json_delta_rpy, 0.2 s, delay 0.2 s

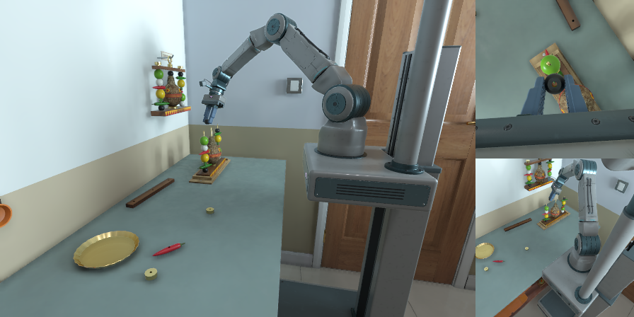R 606 -253 275, 20 37 -91, 87 -49 0, 25. Base. Camera 229 862 434, 20 -94 -28, -98 -21 1

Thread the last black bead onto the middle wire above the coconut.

{"arm": {"position": {"x": 2.7, "y": -18.8, "z": -11.6}, "grip": 0.17}}
